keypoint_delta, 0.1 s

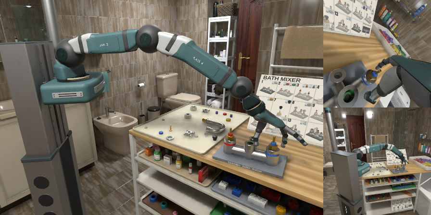R 374 383 699, 0 100 0, 96 0 -28, 96, tips 15 6 125, 23 93 125, 4 153 102. Base. Camera 1359, -1 31 95, 100 4 0

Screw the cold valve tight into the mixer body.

R502500500505501499496500502t500499500i500498501m501489509 B500500500
